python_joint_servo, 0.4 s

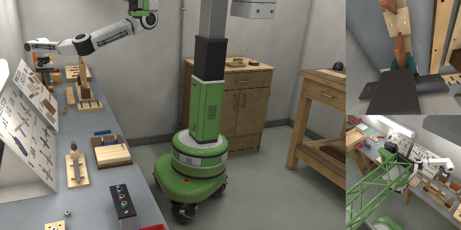R joints -17 69 83 62 -68 -86 45, 887 -185 95, 0 0 -100, -100 0 0, 18. Torso joints 503. Base. Camera 790 1682 622, -33 -86 -38, -94 34 4
arm.servo_j([-0.293, 1.203, 1.444, 1.080, -1.184, -1.507, 0.789])
arm.gripper.move(0.018)
torso.move(0.503)
base.move(0.000, 0.000, 0.000)

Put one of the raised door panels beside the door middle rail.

arm.servo_j([-0.308, 1.263, 1.399, 1.148, -1.217, -1.598, 0.757])
arm.gripper.move(0.000)
